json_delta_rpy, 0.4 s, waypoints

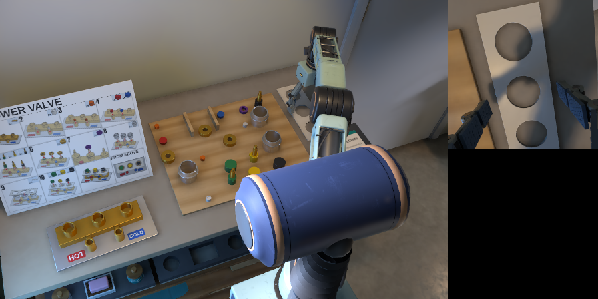R 620 -340 39, -1 1 -100, 5 -100 -1, 101. Base. Camera -262 390 1193, 55 -27 -79, -39 -92 5

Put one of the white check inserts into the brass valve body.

{"arm": {"position": {"x": 0.3, "y": 20.1, "z": 57.3}, "rotation": {"roll": -0.3, "pitch": -0.3, "yaw": 17.1}, "grip": 0.43}, "base": {"forward": 0.3, "left": -0.4, "turn_left": 0.0}}
